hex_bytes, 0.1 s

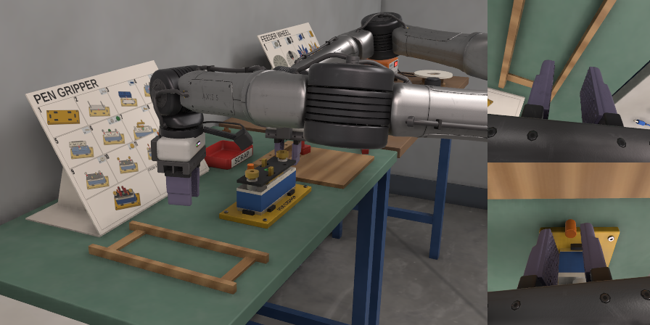R 100 453 1371, 0 100 0, 95 0 -30, 26. L -101 379 962, 0 100 0, -22 0 -98, 31. Base. Camera 518, 0 32 95, 100 0 0

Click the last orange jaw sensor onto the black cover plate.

80C7FD85F800800800B82800800800800800800AC5800800800
